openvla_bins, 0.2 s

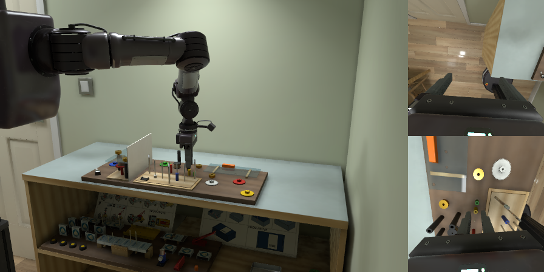R -56 102 1301, 0 97 25, -15 25 -96, 23. L -799 -170 1461, 0 97 25, 95 8 -31, 110. Base. Camera 497, 0 -97 -25

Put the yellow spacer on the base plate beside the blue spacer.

128 131 129 128 128 128 52 128 128 128 128 128 128 255 128 128 128
